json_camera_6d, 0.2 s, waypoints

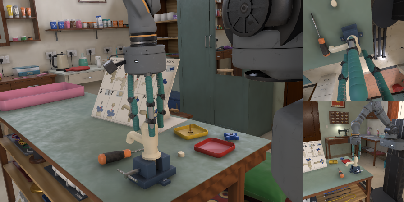R -5 63 687, 6 97 23, 93 3 -36, 56. Base. Camera 365, -6 -97 -24
{"arm": {"position": [-0.005, 0.063, 0.687], "rotation": [0.356, -0.242, 0.903, 0.932, 0.025, -0.361], "gripper": 0.056}, "base": [0.000, 0.000, 0.000]}

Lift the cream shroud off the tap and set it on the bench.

{"arm": {"position": [-0.005, 0.063, 0.687], "rotation": [0.355, -0.242, 0.903, 0.933, 0.025, -0.360], "gripper": 0.034}, "base": [0.000, 0.000, 0.000]}
